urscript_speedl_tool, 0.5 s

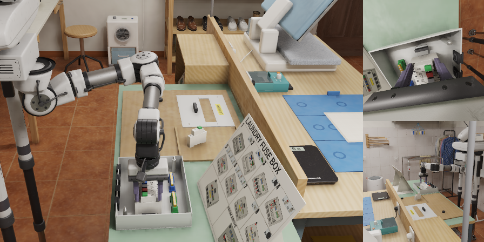R -66 807 948, 1 100 -1, -100 1 -9, 55. Base. Camera 881, 2 50 87, 100 -4 0

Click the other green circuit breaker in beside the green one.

speedl(in_tool([-0.025, -0.013, -0.142, 0.00, -0.01, -0.44]), a=5)
rq_move(120)
set_base([0.000, 0.000, 0.000])
